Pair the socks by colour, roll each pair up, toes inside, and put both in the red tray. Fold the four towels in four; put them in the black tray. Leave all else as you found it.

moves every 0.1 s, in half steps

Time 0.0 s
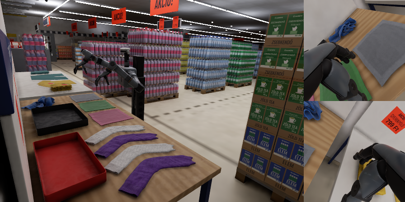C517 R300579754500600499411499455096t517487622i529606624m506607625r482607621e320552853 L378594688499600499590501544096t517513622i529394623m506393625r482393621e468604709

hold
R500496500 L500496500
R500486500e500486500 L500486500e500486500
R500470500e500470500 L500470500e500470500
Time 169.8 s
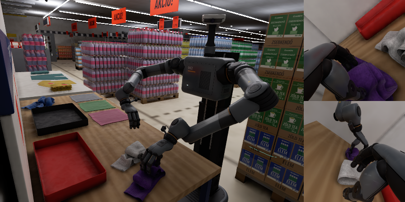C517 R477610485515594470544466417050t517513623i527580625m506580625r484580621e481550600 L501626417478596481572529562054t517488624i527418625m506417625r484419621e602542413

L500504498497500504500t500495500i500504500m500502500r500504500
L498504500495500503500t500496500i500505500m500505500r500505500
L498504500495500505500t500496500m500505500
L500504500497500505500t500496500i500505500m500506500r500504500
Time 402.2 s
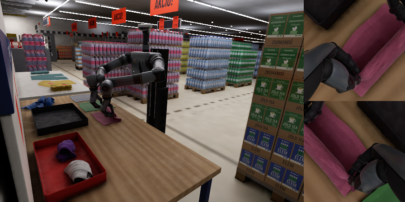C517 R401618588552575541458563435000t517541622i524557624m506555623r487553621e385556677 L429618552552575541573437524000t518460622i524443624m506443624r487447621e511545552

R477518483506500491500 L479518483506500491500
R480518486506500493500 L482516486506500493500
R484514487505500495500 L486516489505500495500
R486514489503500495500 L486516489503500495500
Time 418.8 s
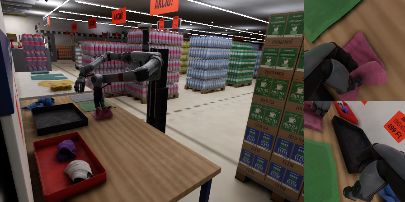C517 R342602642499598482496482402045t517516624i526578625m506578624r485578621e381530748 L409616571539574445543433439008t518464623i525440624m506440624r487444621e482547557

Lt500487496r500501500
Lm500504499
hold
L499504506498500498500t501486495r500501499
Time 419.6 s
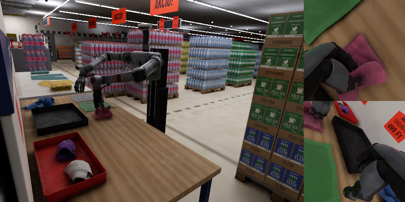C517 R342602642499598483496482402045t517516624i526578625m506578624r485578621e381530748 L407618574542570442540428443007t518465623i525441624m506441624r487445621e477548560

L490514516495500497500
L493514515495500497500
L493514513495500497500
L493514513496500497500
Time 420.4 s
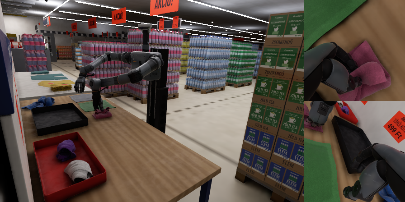C517 R342602642499598482496482402045t517516624i526578625m506578624r485578621e381530748 L404624580544565438538424447007t518465623i525441624m506441624r487445621e470552566

hold
hold
hold
hold
L502498498
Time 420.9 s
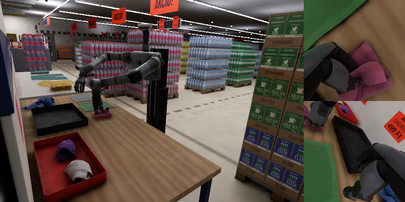C517 R342602642499598482496482402045t517516624i526578625m506578624r485578621e381530748 L403625580544564438538424448007t518465623i525441624m506441624r487445621e469552566

L502496498t500487496i499507498
L502494498t500491497i500505499m500502499r500498500
L500494498t499499499i500499500m500499500r500495500
L500494498t499507500i501494500m500494500r499489500
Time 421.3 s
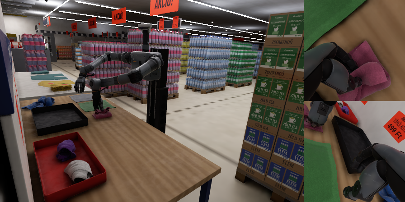C517 R342602642499598482496482402045t517516624i526578625m506578624r485578621e381530748 L404624580544564438538424448009t518466623i525440624m506440624r487443621e470552566

L503496496t499504500i500497500m500497500r499494500
L503496496t499509500i501492500m500492500r499491500
L502494498t499505500i500497500m500497500r500497500
L500494498t500508500i501492500m500493500r499492500
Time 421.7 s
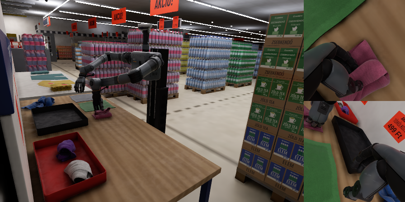C517 R342602642499598482496482402045t517516624i526578625m506578624r485578621e381530748 L404623579544564438538424448024t517473623i525433624m506433624r486433621e470551565

L500496498502500500500t500502500i500498500m500498500r500497500
L503496496504500501500t500506500i501493500m500493500r499493500
L503496496t500502500i500498500m500498500r500498500
L502496498502500502500t500507500i501493500m500493500r499493500
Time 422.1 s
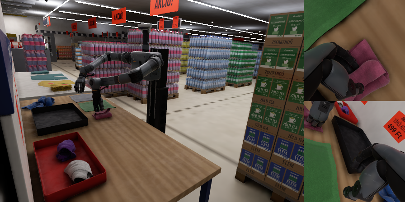C517 R342602642499598482496482402045t517516624i526578625m506578624r485578621e381530748 L405622578544566439538425446035t517479623i526427624m506427625r485427621e471551564

L502496500504500503500t500503500i500498500m500498500r500498500
L502496498t500507500i501493500m500493500r499493500
L503496496502500500500t500502500i500498500m500498500r500498500
L501496496502500502500t500507500i501494500m500494500r499493500
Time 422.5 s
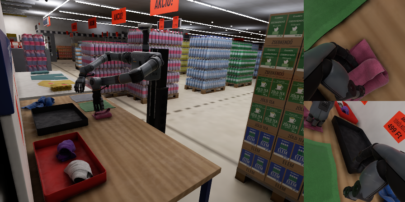C517 R342602642499598482496482402045t517516624i526578625m506578624r485578621e381530748 L405621578543567440539426445046t516484623i526422624m506422625r485422621e473551563

L500496498504500503500t500502500i500499500m500499500r500498500
L502496498t500507500i501494500m500494500r499494500e503490495
L502496498502500500500
hold
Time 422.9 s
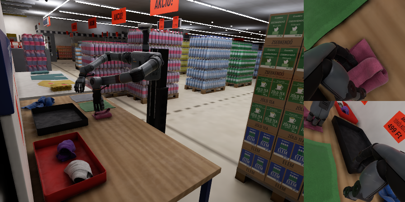C517 R342602642499598482496482402045t517516624i526578625m506578624r485578621e381530748 L405621578542569441540428444056t516490623i527417625m506417625r484417622e474549562

Lm500498500
hold
hold
L505500497512500509500i500499500m500499500r500499500
L510502492523500517500t500501500
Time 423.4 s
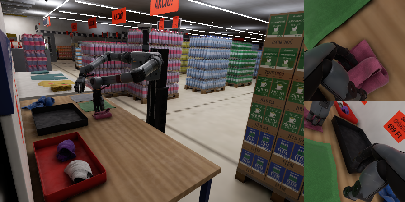C517 R342603642499598482496482402045t517516624i526578625m506578624r485578621e381530748 L405621578539574446543433439060t516491623i527415624m506415625r484415621e476549561

L512502490527500520500
L512502490527500520500i500499500m500499500r500499500
L509502494525500517500
L505504495523500517500
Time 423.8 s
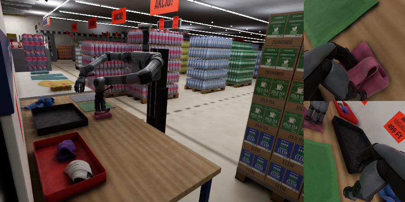C517 R342602642499598482496482402045t517516624i526578625m506578624r485578621e381530748 L407622576527588461551453428062t516492623i527414625m506414625r484414621e488551557

L505504497523498517500
L505506497523498515500i500501500m500501500
L505506497521500515500
L504506499520500514500t501499500m500501500r500502500
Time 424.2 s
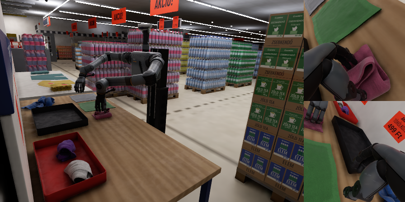C517 R342602642499598482496482402045t517516624i526578625m506578624r485578621e381530748 L408623576516596477556472422061t516492623i527415624m506414625r484414621e496552555

L502504498518500512500m500501500r500501500
L502504500514500509500
L500502502509500506500
L496500507505500503500
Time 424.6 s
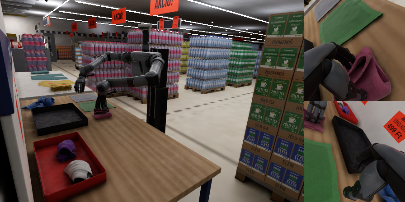C517 R342602642499598482496482402045t517516624i526578625m506578624r485578621e381530748 L408624577510598486557483420060t517491623i527415625m506415625r484415621e501554555

L491498514504500503500
L488498518
L485496521502500502500
L483496523
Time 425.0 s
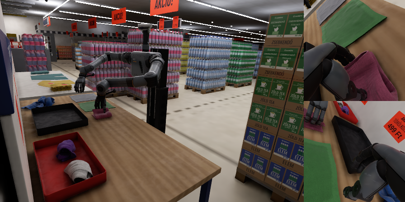C517 R342602642499598482496482402045t517516624i526578625m506578624r485578621e381530748 L405623581508599488557485420060t517491623i527415625m506415625r484415621e499555555

L483496523502500500500
L486498520504500501500
L488498518504500503500
L488498518503500505500
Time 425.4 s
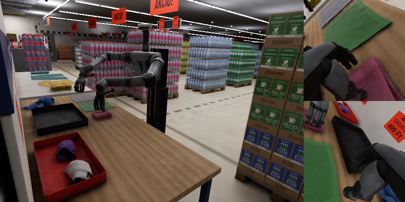C517 R342602642499598482496482402045t517516624i526578625m506578624r485578621e381530748 L401623586507599490558488419060t517491623i527415625m506415625r484415621e496556556

L489498516505500503500
L489500516505500503500
L489500516505500503500
L490500516505500505500
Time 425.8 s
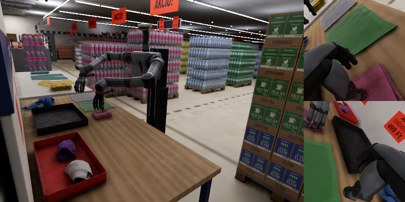C517 R342602642499598482496482402045t517516624i526578625m506578624r485578621e381530748 L399623589505600494558492419060t517491623i527415625m506415625r484415621e495558557

L491498514505500505500
L491498512505500503500e494500501
L494500507
L497500504
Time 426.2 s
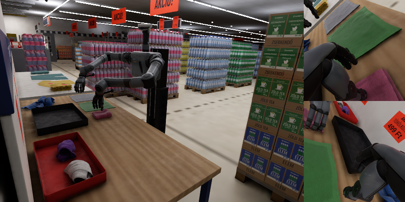C517 R342602642499598482496482402045t517516624i526578625m506578624r485578621e381530748 L397623591503600497558496419060t517491623i527415625m506415625r484415621e494558558

hold
hold
R507510506506506499500 L500484500502494502500t500499500i500501500
R514520509511512498500 L500468502504486503500r500501500
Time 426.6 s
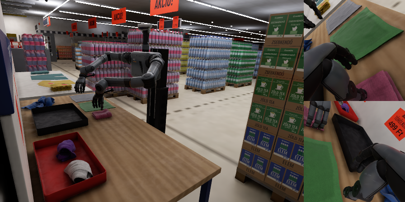C517 R343604643499599486493486401045t517516624i526578625m506578624r485578621e381530748 L397620592502600498561497421059t517491623i527415624m506415625r484415621e494558557

R518522510511514498500 L501466504504482503500t500495500i500503500m500501500
R520522512510516500500 L501470506504482503500t500498500i500502500m500502500r500502500
R520520514510516500500 L498476508502480502500t500495500i500503500
R520520514509516498500 L498484512502478502500t499500500i500501500m500502500r500502500
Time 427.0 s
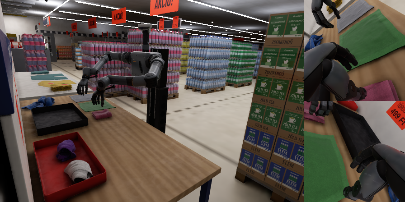C517 R347609646499600493481493402045t517516624i526578625m506578624r485578621e382529750 L397614593500600500572500430054t517487623i527418624m506417625r484417621e498556556

R520520514509516498500 L501494515500476500500
R523520515509516498500 L505500517500474500500t500501500i500501500m500502500r500502500
R525516515506516499500 L507502526500470500500
R525516517506516499500 L510502533500468500500m500501500
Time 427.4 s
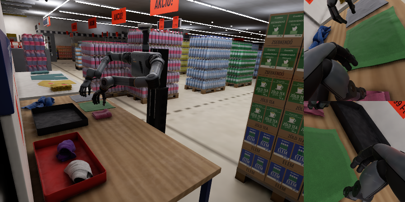C517 R352613649500600499469499405045t517516624i526578625m506578624r485578621e384531752 L398614598500600500585500447053t517488623i527419625m506419625r484419621e502558556

R525516517507518497500e506504509 L512502539500466500500t500495500i500502500m500501500
R527516516507518497500e507504507 L514502542500466500500t500499500i500501500r500501499
R527516516505516497500e510504512 L514502542500466500500t500496500i500503500m500502500
R529516518504516499500e510506512 L514502542500466500500t500500501i500501500r500502500
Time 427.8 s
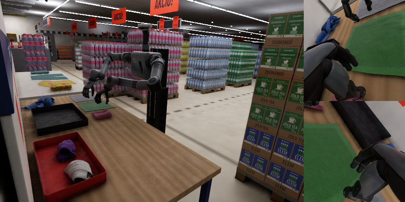C517 R358616653502600503457504410045t517516624i526578625m506578624r485578621e385532755 L401615607500600500596500471048t517485623i526421625m506420625r484420621e505565559

R529514518504516499500 L514504540500468500500t500496500i500502500r500501500
R529512518502514498500 L511502537500470500500t499500500
R529512518500512500500 L509506535498472500500t500501500i500500501m500501500
R529512518500512500500 L508506532498472500500t500501500i500500501r500501500
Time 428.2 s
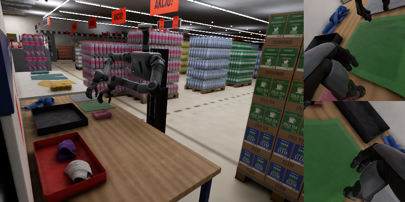C517 R364619657502600504448505415045t517516624i526578625m506578624r485578621e388533758 L403616615500600500600500494047t517485624i526421625m506421625r485421621e505574565

R529510520500512500500 L508508530500474502500t500501500i500499500
R530510521500512500500 L508510530500476502500i500501500m500501500e493526525
R533510519498512500500 L508512530500476500500
R533510519498510502500 L506514530500476498500t500499500i500501500
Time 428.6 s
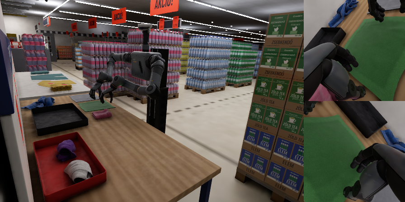C517 R371621661503600503440504420045t517516624i526578625m506578624r485578621e390533761 L405618621500600500599500513047t517485624i526422625m506422625r485422621e503580571

R530510521498510502500 L506516528500478500500
R530508521498510502500 L505516527498480500500
R532508521497508504500 L505518527498480500500
R533506519497506504500 L505518526500482500500
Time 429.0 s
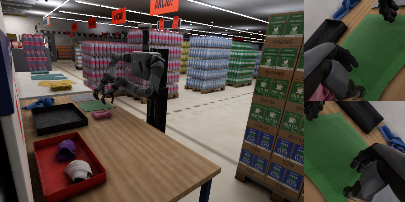C517 R378623666500600501435501424045t517516624i526578625m506578624r485578621e394533764 L406622627500600500596500529046t517484624i526423625m506422625r485422621e500587578

R520504512498504502500 L503512515500488500500
hold
L500500500
hold
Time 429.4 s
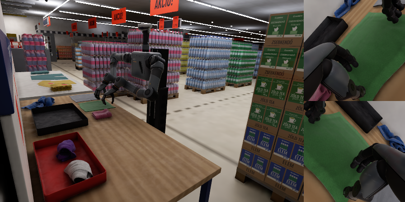C517 R379623667500600500434500425045t517516624i526578625m506578624r485578621e395533766 L406623628500600500595500532046t517484624i526423625m506422625r485422621e500588580

R502500500 L502500500
R509506506 L507508504
R514512509 L513518505
R514516509 L513522505
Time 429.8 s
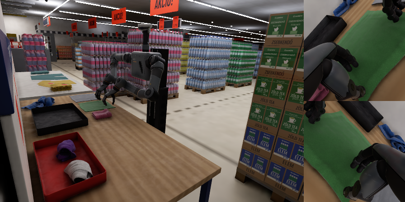C517 R381625668500600500434500425045t517516624i526578625m506578624r485578621e395534766 L408625629500600500595500532046t517484624i526423625m506422625r485422621e501589580

R511516506 L510520502
R507514504 L506518501
R502514500 L502516500
R500512500 L500514500
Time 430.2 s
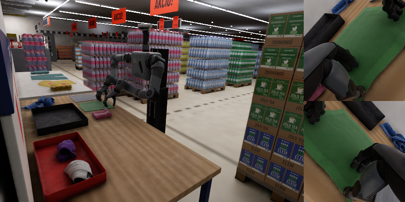C517 R382628669500600500434500425045t517516624i526578625m506578624r485578621e396536766 L409629629500600500595500532046t517484624i526423625m506422625r485422621e503590581

R500512500 L500512500
R500512500 L500510500
R500510500 L500508500
R500506500 L500508500
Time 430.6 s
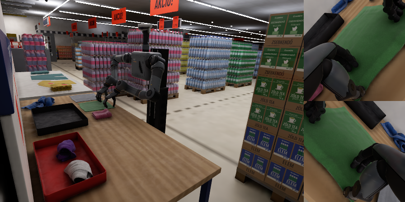C517 R382630669500600500434500425045t517516624i526578625m506578624r485578621e396538766 L409630629500600500595501532045t517484624i526423625m506422624r485422621e504590581

hold
hold
Rt500502500i500498500r500495500 Lt500498500i500502500m500501500r500505500
Rt501508499i500495499m500498500r501494500 Lt501491499i500505499m500502500r501507500
Rt501514498i499492499m500496500 Lt501485498i499508499m500504500
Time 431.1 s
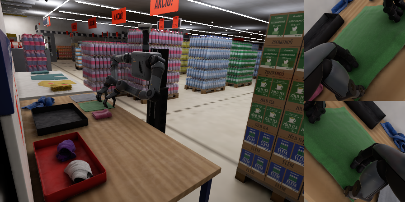C517 R382630669500600500434500425039t517520623i526575624m506577624r485574621e396539766 L408630629499600500595501532040t517481623i526425625m506423624r485427621e504590581

Rt501516497i499491498m500495499r500496500 Lt501484497i499510498m500505499r500504500
Rt501513498i499492499m500494499r500496500 Lt501487497i499509498m500506499r500503500
Ri499494499m500495499r500495500 Lt501493499i499507499m500505500r500504500
Rt500505499i500495500m500495500 Lt500495499i500506499m500505500r500504500
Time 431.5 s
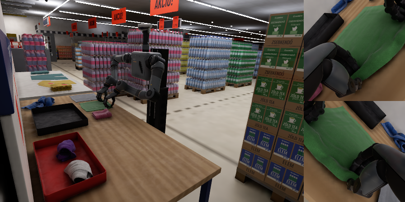C517 R383631669500600500434500425018t518534621i525567623m506571623r485569621e396539766 L408631629499600500595501532018t518466621i525434623m506429623r485431621e504590581

Rt500502500i500496500m500496500r500496500 Li500505500r500504500
Rt500504499i500495499m500496500r500496500 Lt500496500i500505500m500504500r500504500
Rt500502500i500496500m500496500r500496500 L502504498t500497500i500504500m500503500r500504500
Rt500504499i500496499m500496500r500497500 Lt500496499i500505499m500504500r500504500
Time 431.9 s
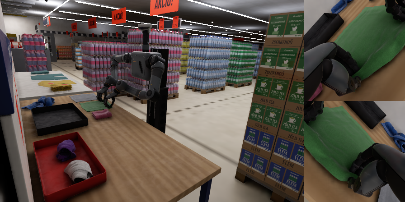C517 R382631669500600500434500425010t518537621i525562623m506566623r486564621e396539766 L408631629499600500595501532011t518463621i525438623m506434623r486436621e504590581

Rt500504499i500496500r500497500 Lt500496499i500505499m500504500r500504500
Rt500505499i500496499m500497500r500497500 Lt500496499i500505499
Ri500496499m500497499 Lt500496499i500504499m500503500r500502500
Rt500505499i500496499m500497500r500497500 Li500504499r500502500
R500500500i500495499m500497500 Lt501496499i500505499m500503500r500502500
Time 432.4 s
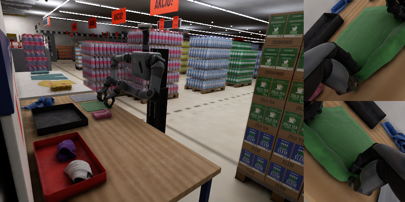C517 R382631669500600500434500425005t518540621i525560623m506563623r486560621e396539766 L408631629500600500595501532004t517460620i525440623m506437623r486440621e504590581

Rt500505499m500497500
Rm500497499r500498500 L502502498r500502500
Rt500506498i500494499m500497499 Lt500495499i500505499m500502500
Rt500507498m500497499r500498500 Lm500502500
Rm500497499 Li500506499m500503500r500501500
Ri499493498m500497499r500498500 Lt501494498m500503499r500502500
Li499507498m500503499
Rm500496500 Lt501493498m500503499r500502500
Rt500508497m500496499
